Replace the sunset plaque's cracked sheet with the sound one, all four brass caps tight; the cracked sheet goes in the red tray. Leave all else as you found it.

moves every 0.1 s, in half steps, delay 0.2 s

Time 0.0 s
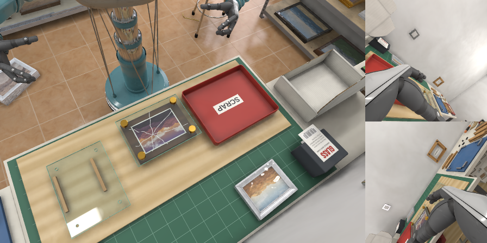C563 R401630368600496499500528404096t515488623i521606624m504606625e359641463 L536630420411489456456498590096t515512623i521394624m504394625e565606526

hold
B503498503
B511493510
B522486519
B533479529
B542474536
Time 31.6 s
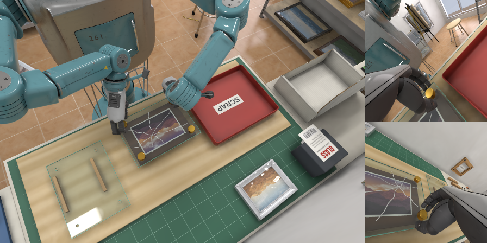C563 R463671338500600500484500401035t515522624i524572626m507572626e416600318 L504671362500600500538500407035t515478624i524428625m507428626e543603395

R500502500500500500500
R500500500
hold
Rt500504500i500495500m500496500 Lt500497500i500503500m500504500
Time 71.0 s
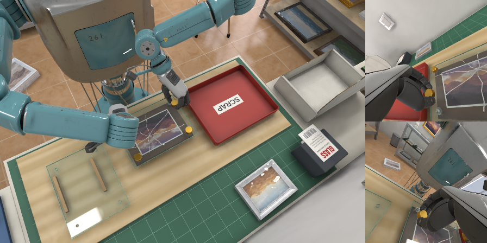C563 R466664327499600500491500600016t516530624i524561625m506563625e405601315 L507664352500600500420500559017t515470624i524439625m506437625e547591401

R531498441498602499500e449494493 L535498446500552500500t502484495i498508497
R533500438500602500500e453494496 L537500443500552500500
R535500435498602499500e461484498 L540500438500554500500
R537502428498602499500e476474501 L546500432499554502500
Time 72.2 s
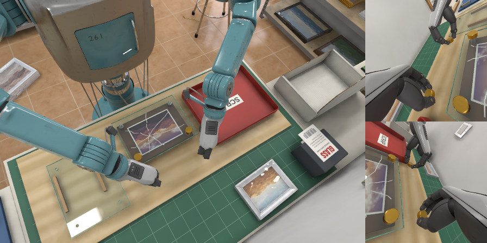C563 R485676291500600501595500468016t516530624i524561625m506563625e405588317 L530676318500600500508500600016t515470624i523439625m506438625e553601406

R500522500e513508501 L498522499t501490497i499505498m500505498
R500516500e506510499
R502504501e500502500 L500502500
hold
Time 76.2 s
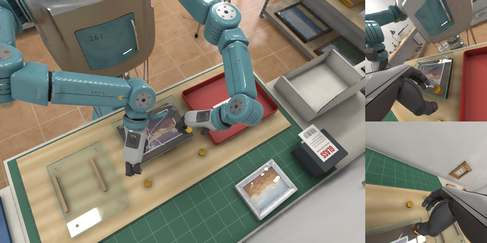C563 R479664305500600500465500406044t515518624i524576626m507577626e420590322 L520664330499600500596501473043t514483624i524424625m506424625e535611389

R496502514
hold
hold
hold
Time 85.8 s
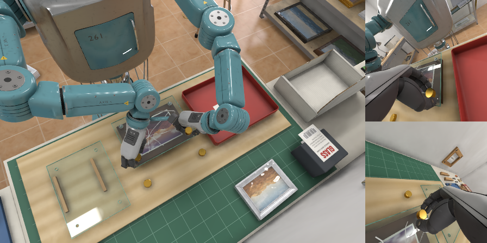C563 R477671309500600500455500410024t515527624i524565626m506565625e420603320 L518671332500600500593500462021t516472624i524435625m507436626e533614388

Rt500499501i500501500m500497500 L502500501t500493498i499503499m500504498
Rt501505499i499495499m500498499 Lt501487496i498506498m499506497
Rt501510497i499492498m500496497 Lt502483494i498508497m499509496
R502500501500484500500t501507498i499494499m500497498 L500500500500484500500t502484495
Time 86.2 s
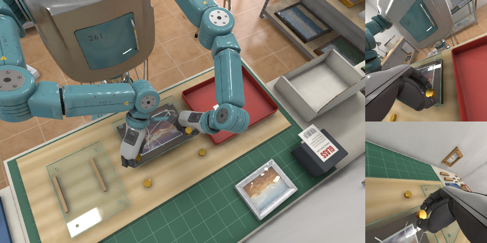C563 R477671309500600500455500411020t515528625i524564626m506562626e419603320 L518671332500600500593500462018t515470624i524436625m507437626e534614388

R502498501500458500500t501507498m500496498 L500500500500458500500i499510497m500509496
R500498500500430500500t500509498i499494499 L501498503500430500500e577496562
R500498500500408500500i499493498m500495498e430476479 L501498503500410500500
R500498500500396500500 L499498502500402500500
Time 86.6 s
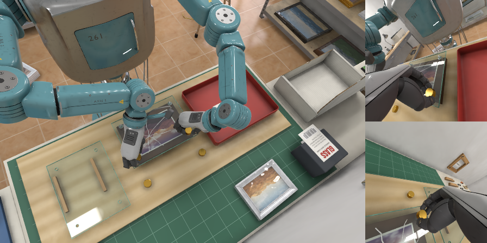C563 R477671309500600500482500402018t516529624i524563626m506562625e414601317 L518671332501600500599499489016t514469624i524437625m506439625e542614395

R499498502500394500500t500511497m500494498e411482483 L499498502499400502500
R499498502500396500500t501513496i499492497 L499498502497402501500
R500498500502398501500t501515495m500493497 L499498502498404499500e536452552
R500498500503406499500t501514496i498491497 L497498501499414502500e518436528
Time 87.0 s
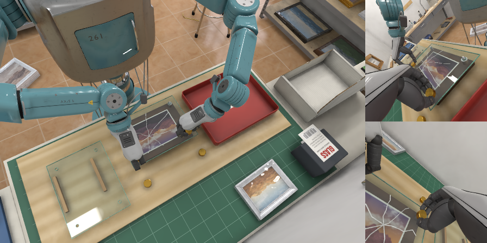C563 R477671309499600500554500416017t515530624i524563626m506562625e396598314 L519671332501600501583499556016t514469624i524437625m506439625e556611411

R500498500501422498500 L497498501499428502500
R502498501501432498500e483476504 L497498501499436502500t504484495
R502498501500436500500 L498498503499438502500e492452495
R502496501500440500500 L498498503500440500500
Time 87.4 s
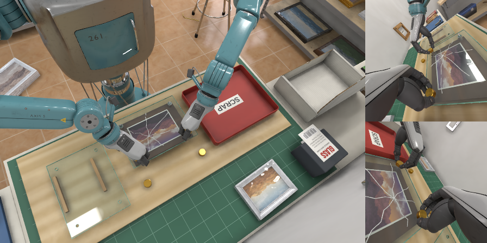C563 R477671309499600500592501461017t515530624i524563625m507562625e387595314 L518671333501600501541499591016t514469624i524437625m506439625e558599415

R502496501500442500500e492518497 L497498501500440500500
R502498501500440500500e485558493 L498498499498434499500
R502498501500432500500e493582493 L497498501498426499500
R500498500500426500500 L497498501500420500500
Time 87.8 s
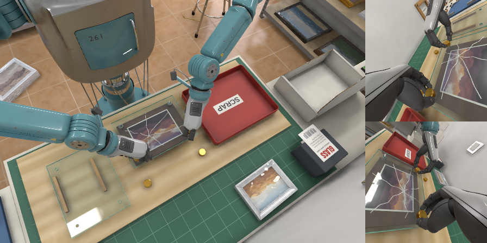C563 R477671309499600500600501502017t515529624i524562625m507561625e386598313 L518671333500600501498499600016t514469624i524437625m506439625e557596413

R500498500500416500500 L497498501500410500500t505484495
R500498500501408498500 L497500501500400500500e455510437
R500500500501402498500 L498500499499394497500
R500500500500398500500 L498498499501392498500
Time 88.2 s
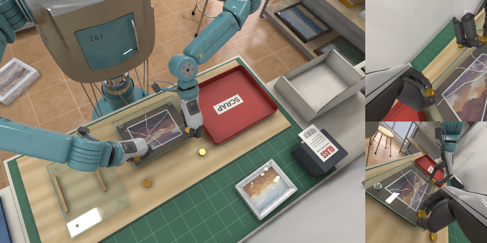C563 R477671309499600500582501557017t516529624i524562625m507561625e393611313 L518671333499600500439499580016t515469624i524437625m506439625e551598404

R500500500500394500500 L499500502501392498500e434520436
R500500500500398500500 L499500502501396498500
R500500500497432501500t499515496m499494498 L499500502501430498500m500506498
L499500502501470498500
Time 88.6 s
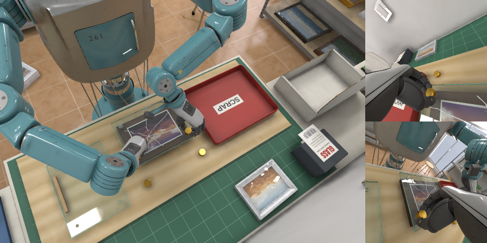C563 R477671309501600501523499597017t516530624i524562625m507561625e416614318 L518671333500600499401500516016t515470624i524437625m506440625e538602391

R500498500498494503500
R500500500499498502500 Lt504485496i498508498m499505498
Rt499510497i499494498m500497499 Lt503486496
hold
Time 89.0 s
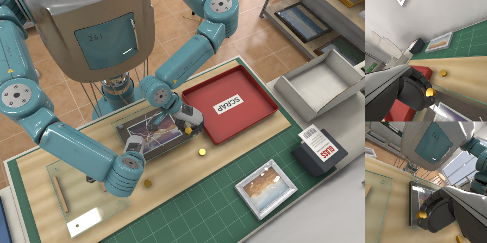C563 R477671309500600501510499599017t515530624i524562625m506561625e420614320 L518671333500600500400500503016t516470624i524437625m506440625e536604389

Lm500505498
hold
L502500501
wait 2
R498500499500504500500t500505499i500497499m500498499 L502500501502502501500t501492498i499505499m500503499
R498500499500510500500t500501500i500499500m500499500 L501500498502510501500t500499500i500501500m500501500
R498498499500532500500t500499500i500501500m500501500e460494481 L501500498500532500500t500501500i500499500m500499500
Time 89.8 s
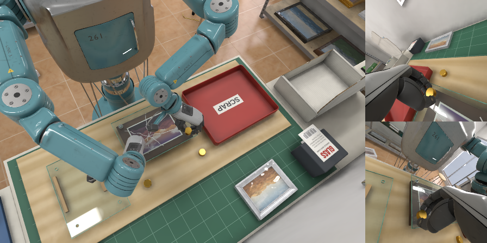C563 R477671309500600500510500599018t515529624i524562625m506561625e420614320 L518671333500600500400500504017t516470624i524436626m506440625e536604389

R498498499499556502500t500498500i500502500m500501500 L500500500500556500500t500501500i500498500m500498500
R498498499500580500500t500498500i500502500m500502500 L500500500500580500500t500501500i500497500m500497500e548480540
R500500500500594500500t500497500i500503500m500502500 L500500500500596500500t500502500i500497500m500497500
R500498500501598498500t500494500i500506500m500509499e397482483 L500500500499604502500t499507500i500494500m500490500e562480566
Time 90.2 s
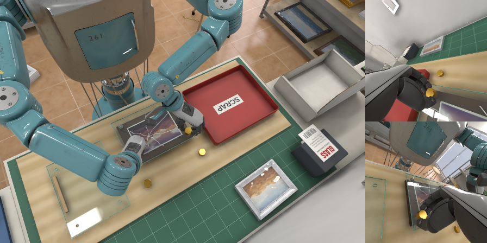C563 R477671308499600500538501592021t514528624i524564625m506563626e407613315 L518671333500600500405500532021t517472624i524434626m506438625e542601394

R502496501499598497500t500496500m500509499 L500498500501604503500t499506500
R500498500498596499500t501497500i499504500m500506500 L502498501502604501500t499504500m500494500e551486569
R500500500500592500500e453446498 L500500500500600500500
R500498500501580498500m501499500 L501500498499586502500
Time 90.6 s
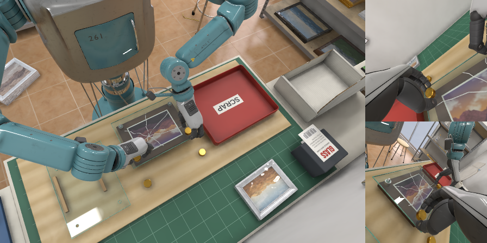C563 R477671308499600499589501546033t514523624i524570625m506572625e388608313 L518671333500600501452499588034t516478624i524429626m506429625e554598408

R502498501501568498500e497434505 L501498498501572503500
R502500501501562498500 L501500498502564501500e502476511
R500500500501560498500 L501500498500560500500
R497500501501562498500 L501500498500560500500
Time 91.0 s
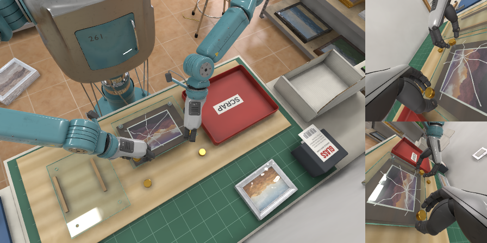C563 R477671308499600500600501492034t515522624i523571625m507572625e387595313 L518671333500600501510499599035t515478624i524428626m506428626e557595414

R500500500500564500500e513500499 L501498498500560500500e508538505
R501500498500570500500 L498500499500566500500e512576508
R503500499500578500500 L502502501500572500500
R500500500500588500500 L502502501499580502500
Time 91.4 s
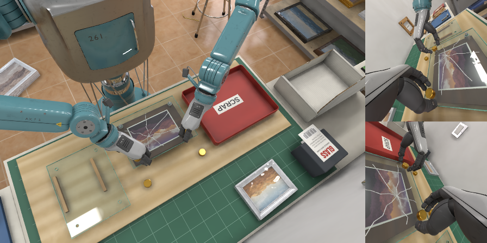C563 R477671309499600500587501450034t515522624i523571625m507571625e389595314 L518671333501600501551499586035t515478624i524428626m506428626e558602415

R500500500498596499500e571508505 L497500501499590502500
R502500501498602499500 L499500502500596500500
R502500501500606500500e593514518 L500500500500600500500
R500502500500608500500 L500502500500602500500
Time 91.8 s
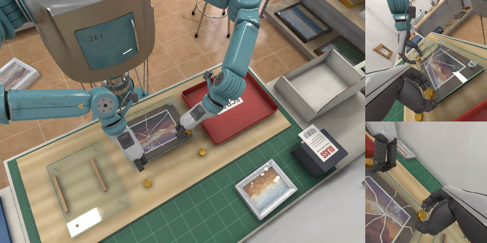C563 R477671309500600500539500408034t515522624i523571625m507571625e402597315 L518671333500600500590500543035t515478624i524428626m506428626e553612407

R500502500499606502500e585522527 L501502498500604500500
R501502503499582502500 L500502500501582498500
R501500503499542502500 L500500500501544498500
R500500500500512500500
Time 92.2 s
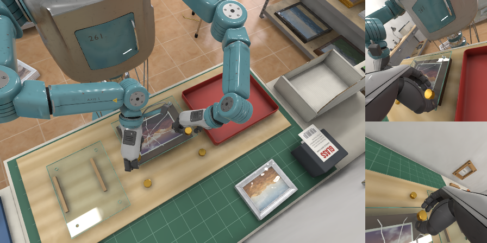C563 R477671309500600500465500406034t515522624i523571625m507571625e419601319 L518671333499600500596501472035t515478624i524428626m506428626e536615390

R500500500
hold
hold
hold
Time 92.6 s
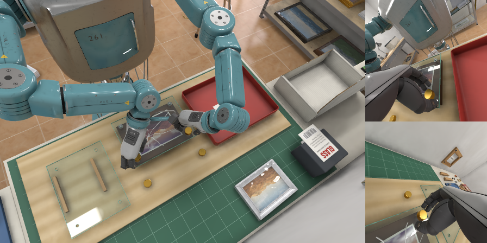C563 R477671309500600500455500411034t515522624i523571625m507571625e420602320 L518671333500600500592501462035t515478624i524428626m506428626e534614388

hold
L499500497
hold
L500500500
hold
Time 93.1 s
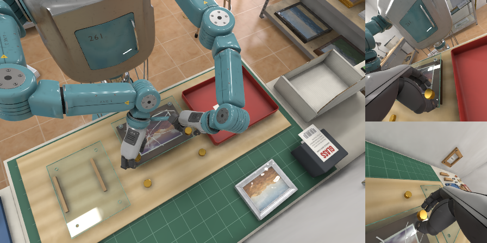C563 R477671309500600500455500410034t515522624i523571625m507571625e420602320 L518671333500600500592500462035t515478624i524428626m506428626e534614388

hold
Rt500502500i500497500m500498500 Lt500496500i500505500m500503500
Rt500505500i500495500m500495500 Lt500494500i500507500m500505500
Ri500495500 Lt500494500i500507500m500505500
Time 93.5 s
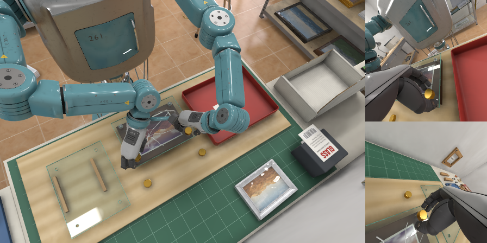C563 R477671309500600500455500410034t515522624i523571625m507571625e420602320 L518671333500600500592500462034t515477624i524429626m506429625e534614388

Rt500504500i500495500m500495500 Lt500495500i500507500m500505500
Rt500504500i500495500m500495500 Lt500496500i500507500m500505500
Rt500504500i500495500m500495500 Lt499496500i500507500m500505500
Rt500504500i500499500m499500500 Lt500500499i500503499m500501499
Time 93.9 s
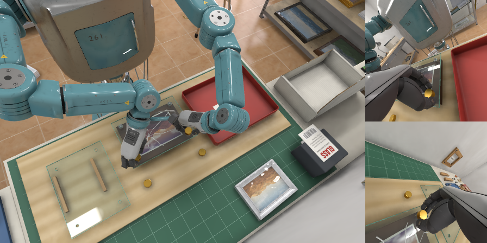C563 R477671309500600500455500410022t515528624i524565626m507565625e420602320 L518671333500600500592500462020t516471625i524438626m506435626e534614388

Rt500502499i500497499m499499499 Lt500493498i499505498m500503498
Rt500509497i499495498m499496498 Lt501486496i498507497m500506497
Rt501514495i499491497m500492497 Lt501483495i498509497m500508497
R500500500500496500500t501515495i499491497m500492497 L500498500500496500500
R500498500500474500500m500492497 L500498500498474499500t501484495i498510497m500508497
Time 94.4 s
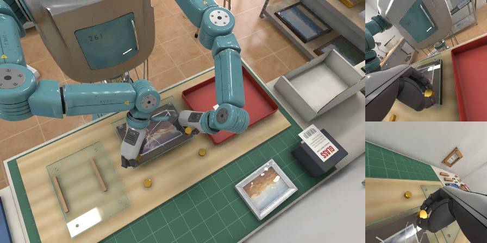C563 R477671309500600500455500410019t515530624i524563625m506564625e420602320 L518672333500600500592500462016t516469624i524440626m506437625e534615388

R500498500500446500500 L500498500498446499500
R500498500500420500500e439476480 L500496500498420499500e581494569
R500498500500404500500t501509498i499494499m500495499 L500496500500406500500
R500498500500396500500t501510497e413478480 L500496500499400502500e573482583
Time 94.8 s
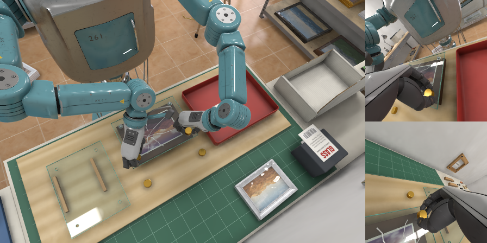C563 R477671309500600500480500402017t515531623i524562625m506563625e413599317 L518672333501600500599499487016t515469624i524440626m507437625e545614397

R498498499503394499500t501512497i498492498m500494498 L498496499499400502500
R500498500503396499500t500514496e416486491 L500496500498402499500
R500498500500400500500t500515496i498491497m500493497 L500496500498406499500e528444545
R500498500500412500500 L500496500497418501500e512434522
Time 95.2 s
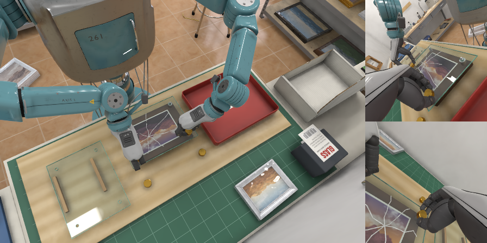C563 R477671309500600500552500415018t516530624i524563626m506563625e395596314 L518671333501600501584499554016t515469624i524440626m507437625e557609412

R500498500503426499500 L502498501499430502500
R500498500503436499500e488480504 L502498501499438502500t504484495e494444498
R500500500500440500500 L502498501500440500500
R501498498500442500500e496504500 L502498501500440500500
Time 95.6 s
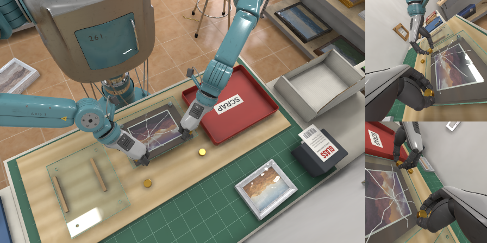C563 R477671309499600500592501460017t516531624i524563626m507563625e388593314 L518671333501600500542499591016t515469624i524440626m507437625e558597415

R501498498500442500500e490544493 L502498501500438500500
R501498498500438500500e487578491 L500498500498432499500
R498500499502430501500e497592493 L500498500498424499500
R498500499502424501500 L500498500500416500500
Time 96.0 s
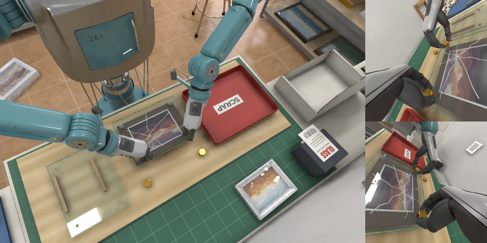C563 R477671309500600499600500502017t516531624i524563626m507563625e386600313 L518671333500600501500499600016t516469624i524440626m507437625e556596413

R497500501502414501500 L500498500500406500500e460506443
R497500501502404501500 L500498500500398500500
R497500501502400501500 L500498500498394499500e440510430
R497502501502398501500 L501500503500392500500
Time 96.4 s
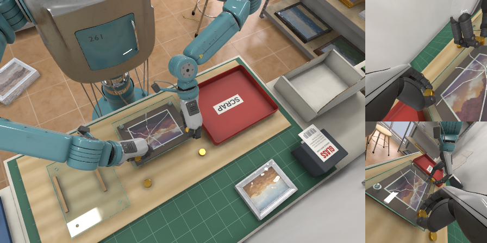C563 R477671308499600499583501556017t516531624i524563626m507563625e395612313 L518671333500600500441500581016t516469624i524440626m507437625e549598402

R500500500500394500500 L501498503501392498500
R499500502500410500500 L499498502501410498500e444518454
R499500502500450500500t499509497i499492497m500494497 L499498502501450498500
Rt499508498i499493498m500495498
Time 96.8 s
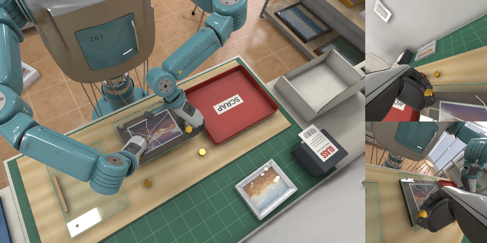C563 R477671308500600500524500597017t516531624i524563626m507563625e417615319 L518671333500600500401500517016t516469624i524440626m507437625e537603390

Rt499509497 L499498502500498500500
R498500499499500502500t500511497
Rt501513496i499493498m499494498
R498500499500500500500t501514496i499492498
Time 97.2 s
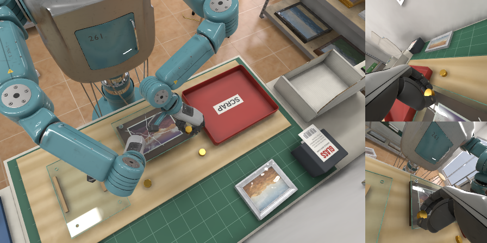C563 R477671309500600500511500599018t515530624i524562625m507563625e420614320 L518671333500600500400500503016t516469624i524440626m507437625e535603389

Rt501513497i499493498 Lt501486496i499508497m499506498
R500500500500502500500t500505499i499497499m500497499 L499498502500502500500t500494499i499503499m500503499
R500500500500506500500t500499500i500501500m501500500 L501498503500506500500t500501500i500499500m500499500
R500500500500526500500t500498500m501501500 L501498503500526500500t500501500
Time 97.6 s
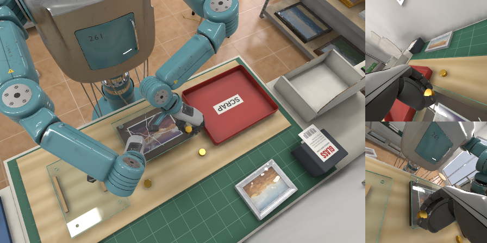C563 R477671309500600500511500599017t515531624i524562626m506563625e420614320 L518671333500600500400500503016t516469624i524440626m506437625e536603389

R500500500500552500500t500498500i500502500m500502500e435496475 L501498503500552500500t500502500i500499500m500498500
R502498501500576500500t500498500i500502500m500502500 L502498501500578500500t500502500i500498500m500498500
R502498501498592499500t500496500i500505500m500504500 L502498501500594500500t499504500i499496500m500496500
R502498501498598499500t501495500i500507500m500506500e392488480 L502500501500602500500t499508500i500489499m500493500e561480564
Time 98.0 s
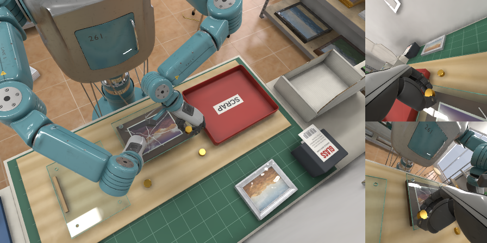C563 R477671308499600500536500593022t514528624i524565626m507566625e409614316 L518671333500600500404500529021t517472625i525437626m506435625e542601394

R501498503501598498500i500505500 L500500500502604501500t499506500i499491499m500495500
R501498503501596498500t501497500 L500498500502602501500t499503500i500495500e549488565
R502498501501590498500e446450499 L502500501501598503500t499500500m500499500
R500498500501582498500 L503500499499588502500i500501500
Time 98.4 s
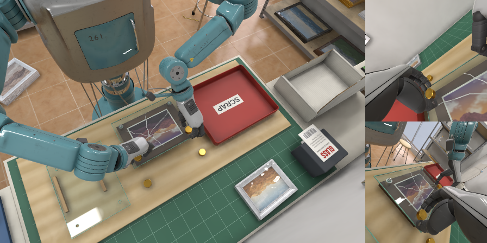C563 R478671309499600499587501549033t515523624i524571626m507571625e389610313 L518671333501600501449500586035t516479625i524428625m506429625e553597407

R500498500501572498500e489438502 L501500498499578502500
R500500500501566498500 L499500497502570501500e502474511
R500500500501564498500 L501498498502564501500e496472502
R499500502500562500500 L501498498499558502500
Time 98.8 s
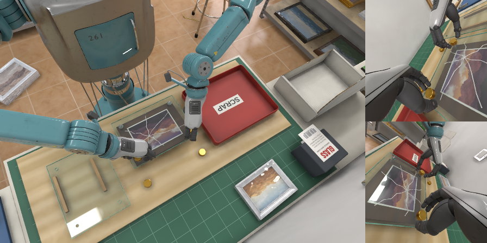C563 R478671309499600500600501494034t515522624i524571626m507572625e386598313 L518671334500600501508499600035t515478625i524429625m506428625e557594414

R500498500500560500500 L501498498497558501500e508532505
R503500499500566500500 L501502498500564500500e513572506
R503500499500576500500e536508500 L500502500500570500500e507588500
R502500501500586500500 L499502502500578500500
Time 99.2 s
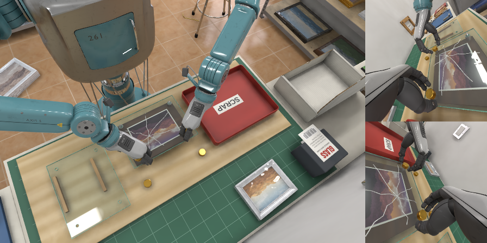C563 R477671309499600500588501452034t515522624i524571626m507572625e389597313 L518671333500600500549500587035t515478625i524429625m506428625e558599415

R500498500498596499500e571508505 L499498502500588500500
R500500500498602499500 L499500502500596500500
R500502500500604500500e592512516 L500500500500600500500
R502502501500606500500 L500502500500602500500
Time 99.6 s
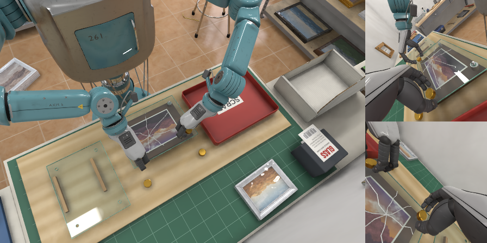C563 R477670309500600500542500409034t515522624i524571626m507572625e402599314 L518671333500600501589499546035t515478625i524429625m506428625e554612408

R502502501499606502500 L501502498500604500500
R501502503499590502500e574524526 L500502500500590500500
R499502502500552500500 L500500500501550498500
L502498501499516497500
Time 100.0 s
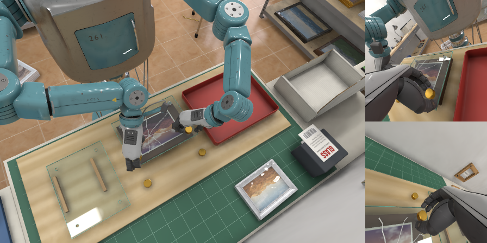C563 R478671309500600500469500405034t515522624i524571626m507572625e419604319 L518671333499600500597501475035t515478625i524429625m506428625e538615391

L502500501499502497500
hold
hold
hold
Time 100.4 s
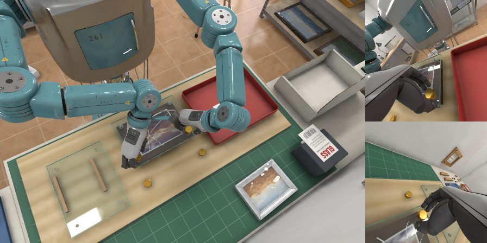C563 R478671309500600500455500411034t515522624i524571626m507572625e420604320 L518671334499600500592501462035t515478625i524429625m506428625e535614389

Rt500504500i500494500m500495500 Lt500495500i500505500m500505500
Rt500505500 Lt500494500
Ri500494500m500495500 Li500505500m500505500
Rt500504501i500493500m500495500 Lt500495500i500505500m500505500
Rt500503501i500494500m500495500 Lt500495500i500505500m500505500
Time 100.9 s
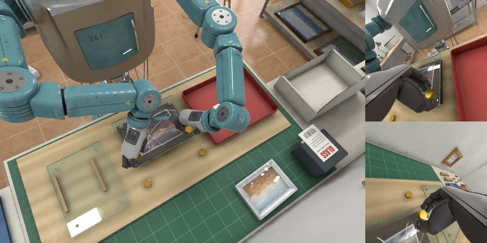C563 R478671309500600500455500410026t515526624i524566626m507568625e420604320 L518671333500600500592500462026t515474625i524433625m506433625e535614389

Rt500504500m500495500 Lt500495500i500505500m500505500
Rt500506499i500499499m500499499 Lt500499499i500502499m500501499
Rt500506498i499495498m500497498 Lt500492497i499504498m500503498
Rt501512496i498491497m499494497 Lt501486495i499507497m500506497
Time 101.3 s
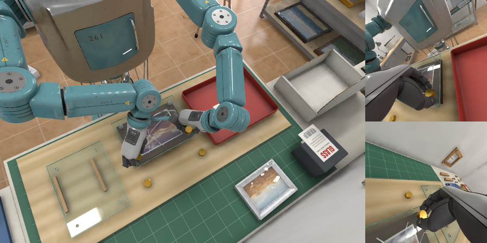C563 R478671309500600500455500410019t515529625i524563626m507564626e420604320 L518671333500600500592500462020t515471625i524437626m507437625e535614389

Rt501517495i498488497m499491497 Lt501483495i499509498m499508497
R500498500500490500500t501517495 L500498500500490500500
R499498502500466500500 L500498500500466500500e538494529
R499498502502438501500t501516496i498490497 L500498500498440499500
R500498500502414501500t501512497i498492497m500495498e435474479 L500498500498416499500t502485495i498508497m500507497
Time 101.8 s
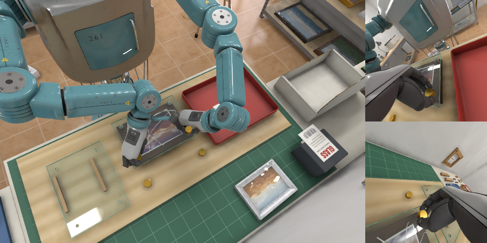C563 R478671309500600500461500408016t515531624i524561626m506563625e418603319 L518671333500600500594500467017t515469624i525437626m506437625e539614392

R498498499500400500500t501514496i498491497m500494498 L500498500500402500500
R497498501500394500500t501516495i498490497m500493497 L498498499500398500500e565482580
R498498499500394500500t501517494i498489496m500492497 L499498497500400500500
R498496499501396498500e416486491 L499496497497404501500e536456554
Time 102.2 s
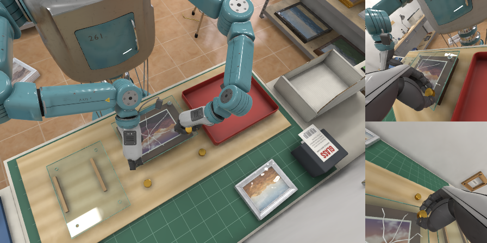C563 R478671309499600500522500403017t516530625i524561626m506563625e402599314 L519671333501600501596499527016t515469624i524437625m506437625e553612407

R498496499501404498500 L499496497497412501500e523436539
R499496497501418498500t501517495 L500496500497424501500
R501498498501430498500 L501498498499434502500
R501498498501438498500e491474503 L501498498499438502500e487442491
